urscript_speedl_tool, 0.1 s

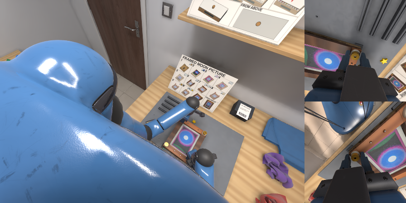R 226 790 54, 0 100 0, -35 0 94, 33. L 222 792 328, 0 100 0, 50 0 87, 33. Base. Camera 862, 0 86 51, 100 0 0

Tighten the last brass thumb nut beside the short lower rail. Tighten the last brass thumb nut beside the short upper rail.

speedl(in_tool([-0.001, -0.002, 0.006, 0.01, 0.01, -1.99]), a=5) # right
rq_move(166) # right
speedl(in_tool([0.000, 0.000, 0.000, 0.01, 0.00, -1.98]), a=5) # left
rq_move(164) # left
set_base([0.000, 0.000, 0.00])
